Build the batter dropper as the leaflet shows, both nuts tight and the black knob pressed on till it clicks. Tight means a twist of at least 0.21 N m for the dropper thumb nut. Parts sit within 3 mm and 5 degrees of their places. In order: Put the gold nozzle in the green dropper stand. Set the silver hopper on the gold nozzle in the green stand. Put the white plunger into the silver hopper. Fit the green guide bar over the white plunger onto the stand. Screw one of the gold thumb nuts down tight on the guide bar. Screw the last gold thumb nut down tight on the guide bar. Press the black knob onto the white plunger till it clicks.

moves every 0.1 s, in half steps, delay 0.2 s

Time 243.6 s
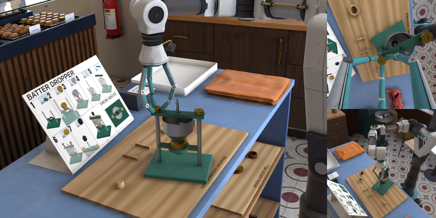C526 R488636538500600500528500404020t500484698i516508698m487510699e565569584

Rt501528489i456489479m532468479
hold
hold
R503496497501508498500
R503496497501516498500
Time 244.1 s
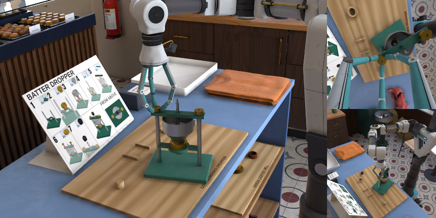C526 R488636538500600500524500403020t500484698i516508698m487510699e565568584

R503496497500522500500t501528489i456490479m531467479
R503496497502524501500
R503496497502518501500
hold
Rt501528489i455491479m531466478
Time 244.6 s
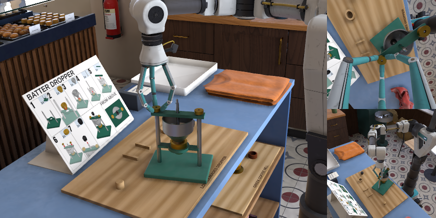C526 R488636538500600500515500401020t500484698i516508698m487510699e565568584

hold
hold
R503496497500510500500
R503496497500518500500
hold
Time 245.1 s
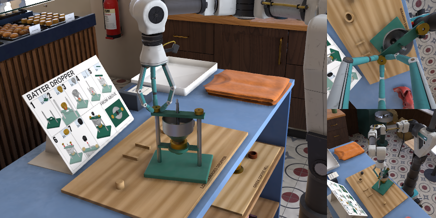C526 R488636538500600500511500401020t500484698i515509698m486510699e565568584

Rt501528489i455490479m531465478
hold
R503496497500504500500
hold
hold
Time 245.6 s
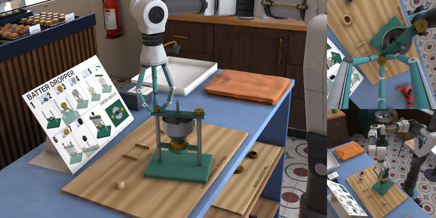C526 R488636538500600500504500400021t500484698i515509698m486509699e565568584

R503496497500512500500
R503496497500518500500
Rt501528489m530464478
hold
R503496497501506498500
hold
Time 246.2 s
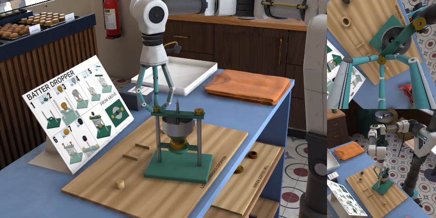C526 R488636538500600500498500400021t500484698i515509698m486509699e565568584

hold
hold
Rt500515495i478493491m518484491
R503494497t500499500i500500501m500500501
Ri501501500m499500500
R501488496t500499500i501502500m498499500
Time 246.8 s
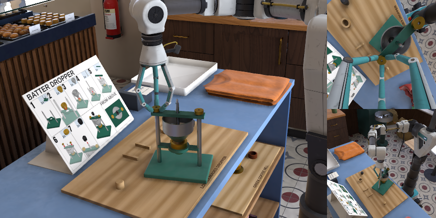C526 R489636538500600500497500400021t500484698i515509698m486510699e565568584

R501472498t500499499i501502499m499499499
R502448501t500498500i502501500m499500499
R506416510t500491501i508504501m492504500
R512394524500498500500t500488501i510505501m489505500
R522400549500494500500t500490501
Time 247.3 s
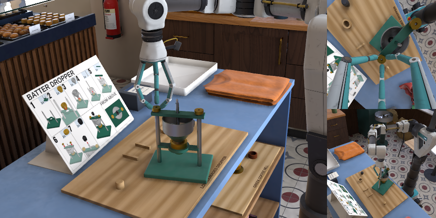C526 R489632538500600500496500400027t500481698i517511698m484511699e565566584

R534426575500492500500m495502500
R543472598500490500500t500498500i502501500
R548510610500490500500
R550546610500490500500
R549564608500490500500
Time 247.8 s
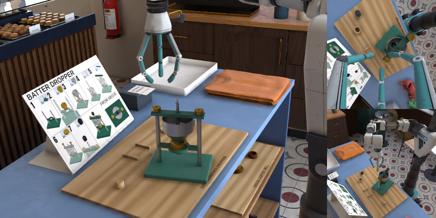C526 R494615550500600500499500400050t500468700i527516699m473516699e572558590

R546576603502490501500
R544582600502492499500
R543586596502492499500
R542588593500492500500
R540592591500490500500
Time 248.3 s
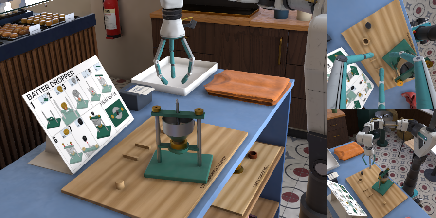C526 R504628574500600500507500400051t500468699i528516699m472516699e589566599

R540596591502492501500
R538600586502492501500
R535604579502492501500
R529604565
R524602552502496501500
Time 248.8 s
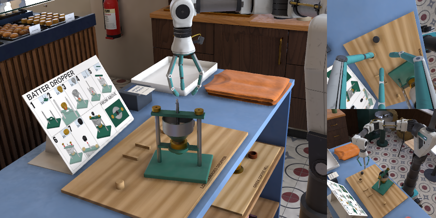C526 R513649594500600500513500401051t500468699i528516699m472516699e602574602

R515586529
R507564512
R503536503
R501514498
hold
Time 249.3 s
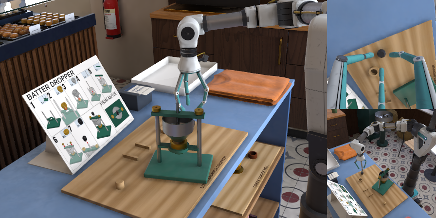C526 R518669604500600500516500401051t500468699i528516699m472516699e606583602

hold
hold
R499512496
R499528496
R499544496
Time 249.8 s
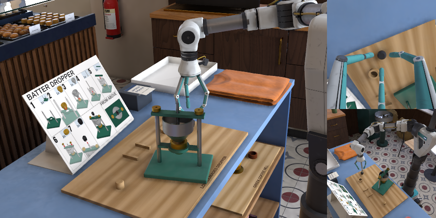C526 R518672605500600500516500401051t500468699i528516699m472516699e606584602

R499546498
R501546498
R501540496
R503526497
hold
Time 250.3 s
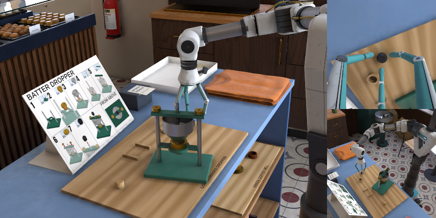C526 R517681604500600500516500401051t500468699i528516699m472516699e605587601

hold
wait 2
Rt500505500i495497500m504497500
Rt500511500i491495500m509495500
Rt500512500i490494500m509494500
Rt500502500i497498500m503498500
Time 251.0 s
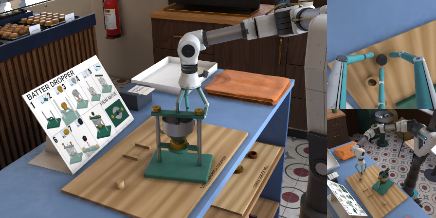C526 R518683604500600500516500401050t500469699i527516699m473516699e605589600

Rt500509497i487492496m512493496
Rt500518493i476486490m523487491
Rt500525491i469483486m530483487
Rt500523492i470483487
R499484498t500521493
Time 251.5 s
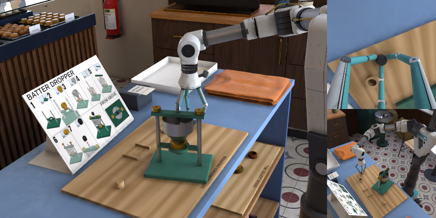C526 R518683604500600500516500401029t500479698i518510699m482510698e605589600

R499464496
R499432489500498500500
R497400479e505452512
R494376466500496500500e503446511
R492370450500496500500e496444509
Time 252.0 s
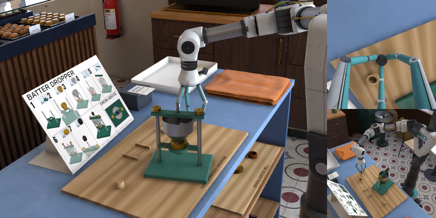C526 R517679604500600500516500401028t500481698i517510699m482510698e605587601

R489372437500494500500
R488378427501494498500
R485384415499494498500
R483392405499492498500
R483398398498492499500
